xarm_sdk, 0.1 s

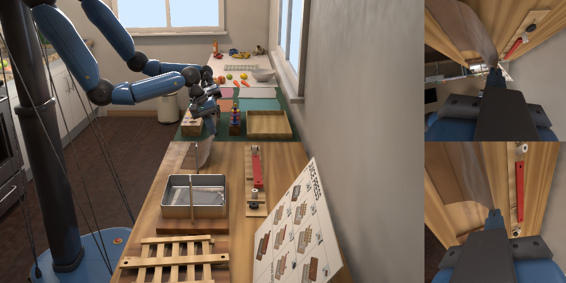R 607 -114 172, 34 0 -94, 94 -1 34, 2. L 610 138 168, 20 -79 -57, 94 -1 33, 2. Base. Camera 652 -1465 709, -3 92 -40, 100 2 -3
right.set_servo_cartesian([607.3, -113.6, 172.1, 160.3, -0.3, 89.8])
right.set_gripper_position(18)
left.set_servo_cartesian([609.5, 137.7, 168.0, 149.8, 48.3, 66.1])
left.set_gripper_position(18)
base.move(0.0, 0.0, 0.0)

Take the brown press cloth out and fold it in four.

right.set_servo_cartesian([620.0, -115.2, 165.8, 161.8, -0.3, 89.8])
right.set_gripper_position(0)
left.set_servo_cartesian([622.6, 138.1, 160.7, 151.6, 48.3, 67.6])
left.set_gripper_position(1)
base.move(0.0, 0.2, 0.0)
